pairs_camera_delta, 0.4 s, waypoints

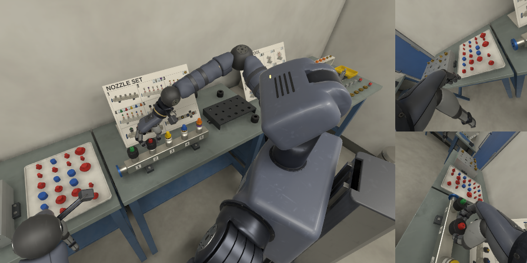R -194 44 859, -1 72 70, -95 22 -23, 33, tips 15 22 124, 24 70 125, 7 70 126, -10 41 57, -22 41 51. L -366 277 561, -1 71 70, 83 40 -40, 96, tips 15 12 123, 21 -106 124, 4 -106 125, -13 -107 122, -28 -104 102. Base. Camera 761, 1 -71 -70

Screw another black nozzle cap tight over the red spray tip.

R: position x=+0 y=+0 z=+0 rotation rx=-0.3 ry=+27.6 rz=+26.8 grip=-15 thumb thumb_x=+2 thumb_y=+16 thumb_z=-4 index index_x=-1 index_y=-9 index_z=-2 middle middle_x=-1 middle_y=-8 middle_z=-3 ring ring_x=+0 ring_y=+1 ring_z=-1 little little_x=+0 little_y=+0 little_z=+0 | L: position x=+0 y=+0 z=+0 | base forward=+0 left=+0 turn_left=+0.0
